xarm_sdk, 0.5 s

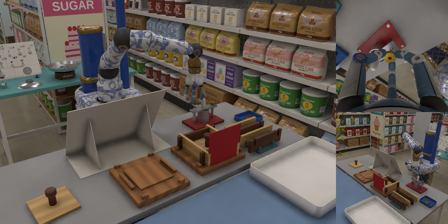R 468 267 135, -1 2 -100, -92 -39 0, 23, tips 0 -23 147, 13 8 146, -17 10 146. Base. Camera 1561 -616 700, -76 51 -41, 56 83 -1
arm.set_servo_cartesian([467.9, 266.9, 134.7, -179.8, 1.1, -67.2])
arm.set_gripper_position(136)
arm.move_thumb(0.0, -23.0, 146.6)
arm.move_index(13.0, 7.6, 146.2)
arm.move_middle(-17.3, 10.1, 145.8)
base.move(0.0, 0.0, 0.0)

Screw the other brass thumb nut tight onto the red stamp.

arm.set_servo_cartesian([468.6, 263.8, 123.5, -179.8, 1.1, -67.2])
arm.set_gripper_position(45)
arm.move_thumb(0.0, -14.9, 143.6)
arm.move_index(7.7, 2.6, 143.1)
arm.move_middle(-11.2, 5.1, 142.8)
